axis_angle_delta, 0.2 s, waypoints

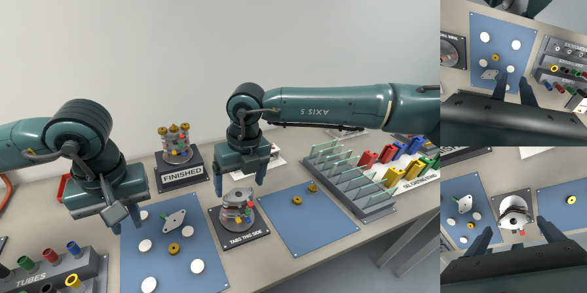R 453 -48 135, -1 1 -100, 35 -94 -1, 94. L 339 172 157, 1 0 -100, -35 94 0, 26. Base. Head 0 37. Camera 116 0 504, 80 0 -60, -1 -100 0

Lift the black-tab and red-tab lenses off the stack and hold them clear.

right position: -0.1 0.1 -1.2; rotation: 0.26 -0.58 0.77 0.1
left rotation: 0.13 -0.13 0.98 0.1
base: 0.0 0.0 0.0
